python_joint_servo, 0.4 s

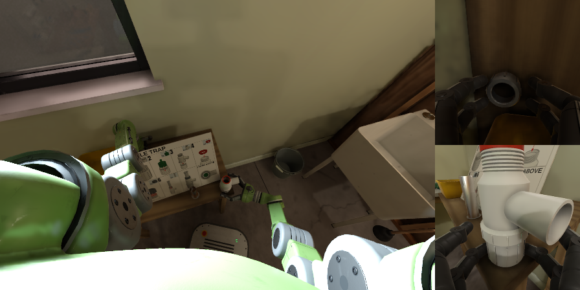R joints 7 -9 27 24 -123 98 102, 367 17 829, 19 97 -14, 98 -19 1, 98, tips 19 -56 146, 18 58 146, -18 29 144, -18 -35 147. L joints 41 29 24 19 22 -76 9, 489 554 822, 9 7 -99, -87 -48 -11, 56, tips 18 36 147, 18 -36 146, -18 -36 146, -18 36 146. Torso joints 842. Base. Camera 100 15 1674, 52 10 -85, 19 -98 0
right.servo_j([0.128, -0.158, 0.478, 0.421, -2.141, 1.712, 1.788])
right.gripper.move(0.098)
right.move_thumb(0.019, -0.056, 0.146)
right.move_index(0.018, 0.058, 0.146)
right.move_middle(-0.018, 0.029, 0.144)
right.move_ring(-0.018, -0.035, 0.147)
left.servo_j([0.722, 0.502, 0.412, 0.323, 0.382, -1.323, 0.150])
left.gripper.move(0.056)
left.move_thumb(0.018, 0.036, 0.147)
left.move_index(0.018, -0.036, 0.146)
left.move_middle(-0.018, -0.036, 0.146)
left.move_ring(-0.018, 0.036, 0.146)
torso.move(0.842)
base.move(0.000, 0.000, 0.000)

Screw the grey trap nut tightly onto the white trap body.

right.servo_j([0.126, -0.155, 0.475, 0.418, -2.139, 1.711, 1.788])
right.move_thumb(0.019, -0.057, 0.146)
right.move_middle(-0.018, -0.017, 0.121)
right.move_ring(-0.018, 0.016, 0.123)
left.gripper.move(0.044)
left.move_thumb(0.018, 0.029, 0.147)
left.move_index(0.018, -0.030, 0.146)
left.move_middle(-0.018, -0.030, 0.146)
left.move_ring(-0.018, 0.029, 0.146)
